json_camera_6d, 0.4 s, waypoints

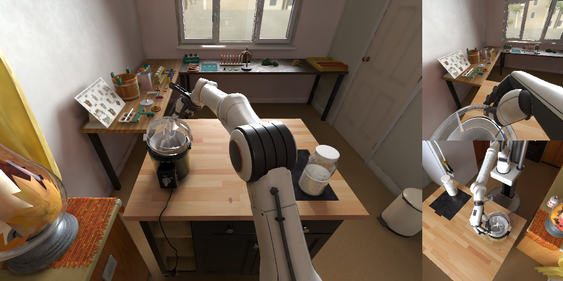R -181 -110 928, -57 63 54, 2 -64 77, 0, tips 27 55 177, 37 71 178, 8 76 176, -15 61 80, -31 60 72. Base. Head 0 38. Camera 1663, 0 -79 -62
{"arm": {"position": [-0.181, -0.110, 0.928], "rotation": [-0.824, -0.446, -0.350, 0.021, -0.640, 0.768], "gripper": 0.000, "thumb": [0.027, 0.055, 0.177], "index": [0.037, 0.071, 0.178], "middle": [0.008, 0.076, 0.176], "ring": [-0.015, 0.061, 0.080], "little": [-0.031, 0.060, 0.072]}, "base": [0.000, 0.000, 0.000], "head": [-0.002, 0.662]}

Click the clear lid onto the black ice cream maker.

{"arm": {"position": [-0.181, -0.110, 0.927], "rotation": [-0.824, -0.448, -0.348, 0.020, -0.637, 0.771], "gripper": 0.000, "thumb": [0.025, 0.095, 0.158], "index": [0.027, 0.052, 0.168], "middle": [0.008, 0.064, 0.171], "ring": [-0.015, 0.061, 0.080], "little": [-0.031, 0.059, 0.072]}, "base": [0.000, 0.000, 0.000], "head": [-0.003, 0.662]}
